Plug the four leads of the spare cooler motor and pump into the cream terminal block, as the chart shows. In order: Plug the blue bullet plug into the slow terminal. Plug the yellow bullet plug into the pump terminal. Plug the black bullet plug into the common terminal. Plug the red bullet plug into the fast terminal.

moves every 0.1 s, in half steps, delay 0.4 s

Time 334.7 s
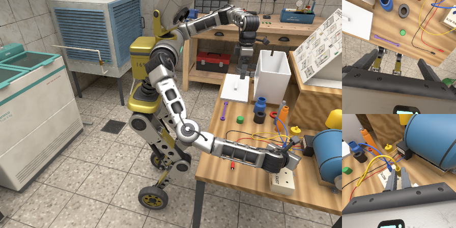C536 R617663408566542562569500428012e514631399 L580615487500600500485500401110e572567558

R500512500
R500514500
R500520500499500502500
R497526501
R497534501497500505500
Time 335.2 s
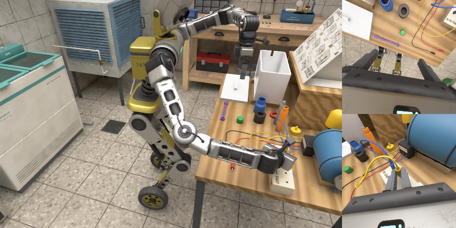C536 R615666410566540563569500428012e511633399 L580615487500600500484500401110e572567558

R496542500496500507500
R496540500
hold
hold
R496534500493500508500
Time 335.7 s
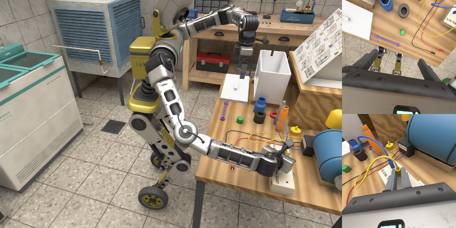C536 R615669410567540563569500427012e512634401 L580615487500600500484500401110e572567558

hold
R497524501497500505500
R497510501499500502500
R499504502
R499498502
R499496502499498502500
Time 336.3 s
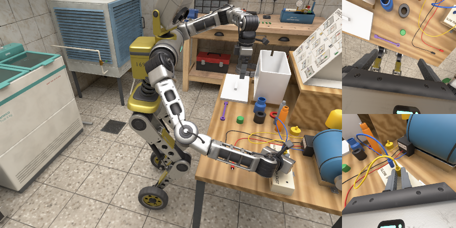C536 R615669410567540563569500427012e513635401 L580615487500600500484500401110e572567559

hold
hold
R499500502
R499502502500500500519
hold
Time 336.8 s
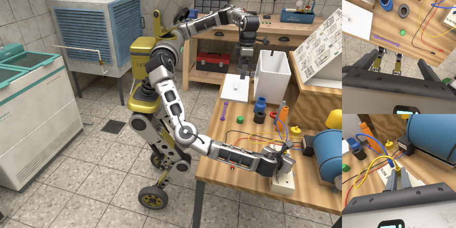C536 R615669410566541563569500428012e512635401 L580615487500600500485500401110e572567558

hold
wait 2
R496498495
R487494490
R475488483499498502500
R461482479493498505500
